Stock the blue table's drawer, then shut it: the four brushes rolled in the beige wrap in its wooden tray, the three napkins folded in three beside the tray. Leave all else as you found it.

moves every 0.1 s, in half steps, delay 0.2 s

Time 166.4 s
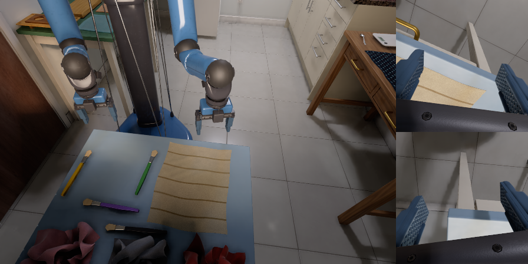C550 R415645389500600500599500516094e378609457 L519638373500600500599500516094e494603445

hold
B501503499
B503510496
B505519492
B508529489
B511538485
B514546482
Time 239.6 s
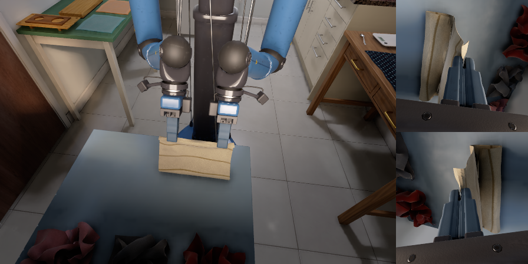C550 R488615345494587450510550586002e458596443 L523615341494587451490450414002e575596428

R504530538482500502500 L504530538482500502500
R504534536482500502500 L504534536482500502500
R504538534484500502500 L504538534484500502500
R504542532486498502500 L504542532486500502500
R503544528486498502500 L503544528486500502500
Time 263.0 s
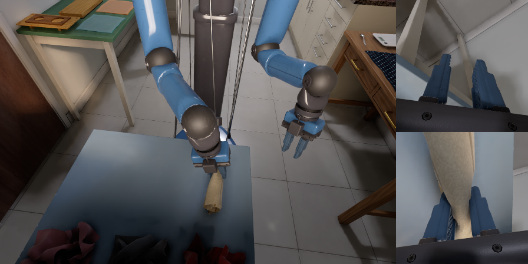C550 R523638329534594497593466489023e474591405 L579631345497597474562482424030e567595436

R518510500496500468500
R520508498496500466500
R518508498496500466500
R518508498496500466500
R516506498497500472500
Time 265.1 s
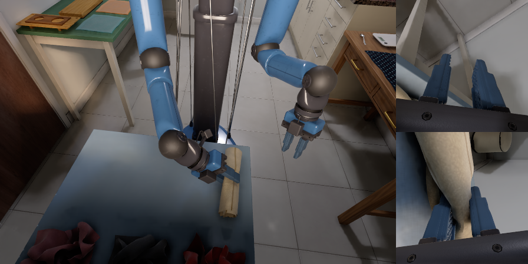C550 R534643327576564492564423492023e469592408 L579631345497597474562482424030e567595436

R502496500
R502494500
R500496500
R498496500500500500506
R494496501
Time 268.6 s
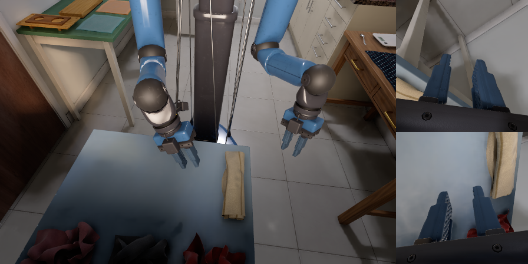C550 R502627334540589479590457490030e466595425 L579632351497597475562482424030e568595444

B442500500
B439500500
B439500499
B443500499
B449500500
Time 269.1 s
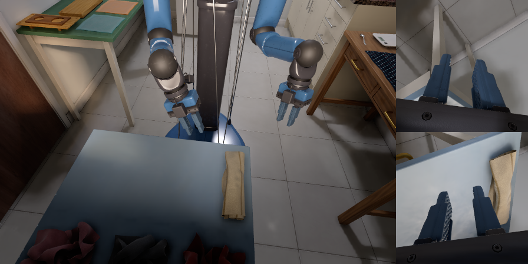C550 R505626368540589478590457490030e470595457 L583631385497597474562482424030e572595476

B457500500
B468500500
B481500500
hold
hold
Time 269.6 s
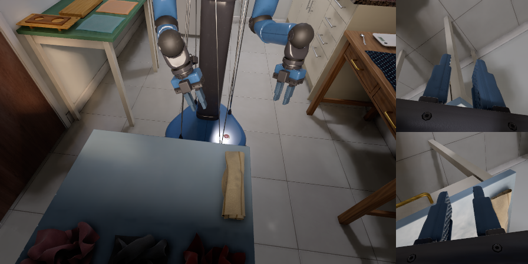C550 R508626390540589477590457490030e472595478 L585631407497596474562481424030e574595497

hold
hold
hold
hold
hold
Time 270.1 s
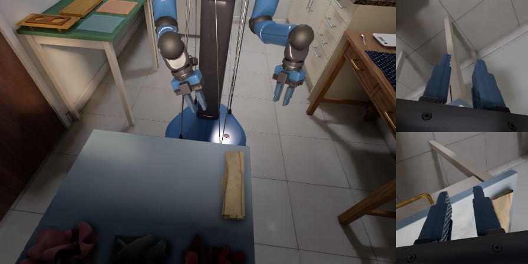C550 R508626388540589478590457490030e472595478 L585631405497597474562482424030e574595496

hold
hold
hold
R492508503493490509510
R484516504484482520500
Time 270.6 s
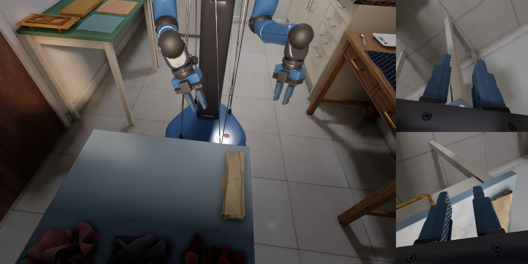C550 R508627388539589478590458491030e472595478 L585631405497597474562482424030e574595496

R480520504480478522500
R480520504482478522500
R482520502482478522500
R482520502482478522500
R480520504482478522500
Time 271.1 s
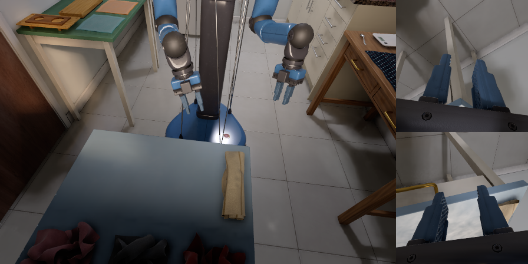C550 R503632389527591470596476514040e472596483 L585631405497597474562482424030e574595496

R482518502480480522500
R482520502480480522500
R482520504482478522500
R482518502482478522500
R482518502482478522500
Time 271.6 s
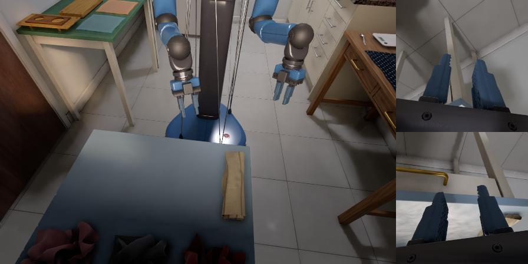C550 R498637390515590458593501536040e470596491 L585631405497597474562482424030e574595496

R482518502482478522500
R482518502482480522500
R484518500480480522500
R484520498482478522500
R483524494483480524500
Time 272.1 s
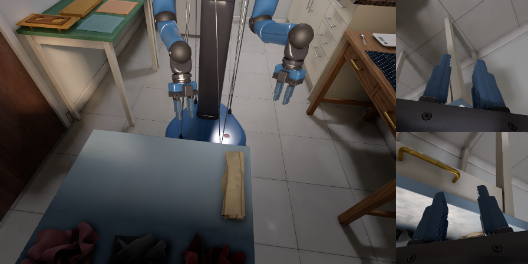C550 R493643390506583444579530553040e468596499 L585631405497597474562482424030e574595496

R483526490483484526500
R482528486485484526500
R482530484485484526500
R482530482485484526500
R484528484485484526500
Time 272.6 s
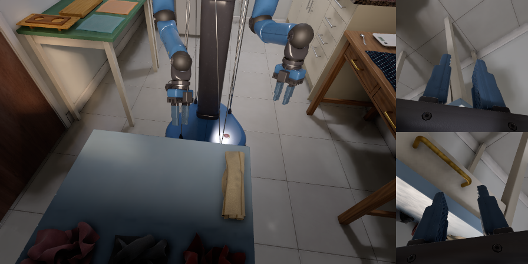C550 R488650387497575433562554558040e467596502 L585631405497597474562482424030e574595496

R484528484485484526500
R484528484485484526500
R484528484485486526500
R484528484485486526500
R484528484485484526500
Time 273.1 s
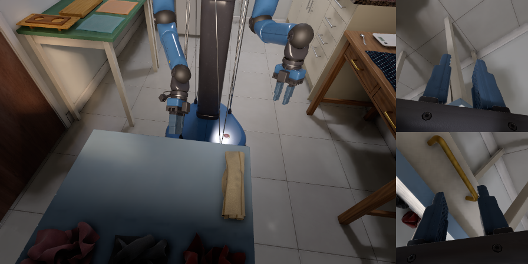C550 R483659382490561422534576556040e468596501 L585631405497597474562482424030e574595496

R484526484485484526500
R486526485485486526500
R488524485487486524500
R493516491490490517500
hold
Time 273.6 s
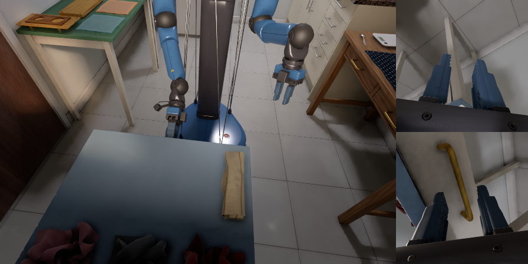C550 R480666378490548413507588547040e469596496 L585631405497597474562482424030e574595496

R500500500
R500498500500500500500
hold
hold
R499504490500500500496
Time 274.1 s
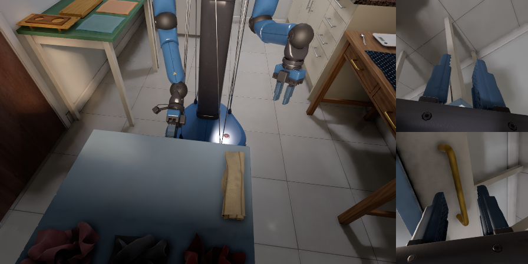C550 R480667378490547412505588546040e469596495 L585631405497597474562482424030e574595496

R500508480
R499510478
R499510478
R499510478
R501508478
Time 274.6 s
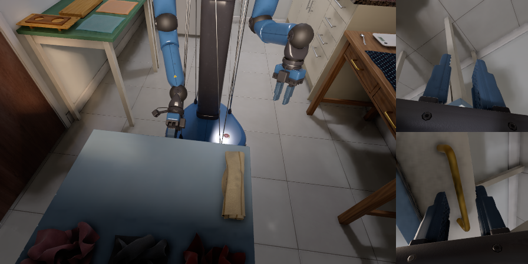C550 R479669373490547412505588546036e471596489 L585631405497597474562482424030e574595496

R499510478502498500500
R499508478
R501506488
hold
hold
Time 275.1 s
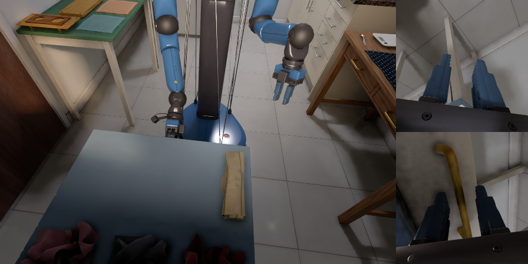C550 R480671367490547412505588547036e472595482 L585631405497597474562482424030e574595496

R500498500
R500498500500500500492
hold
hold
R500500500500500500492
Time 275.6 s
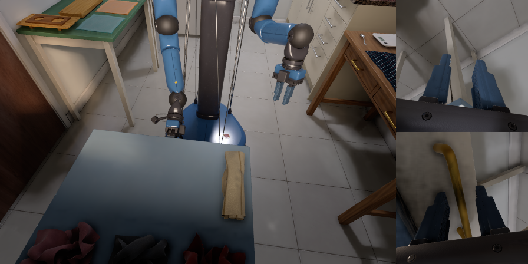C550 R480671367490547412505588547028e472595482 L585631405497597474562482424030e574595496

hold
R500500500500500500492
hold
R500500500500500500495
hold
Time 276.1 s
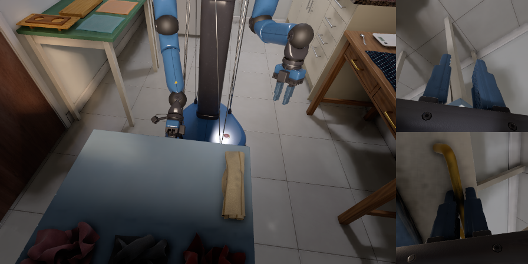C550 R480671367490547412505588547012e472595482 L585631405497597474562482424030e574595496

hold
hold
R500502502500500500496
hold
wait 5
R498502504
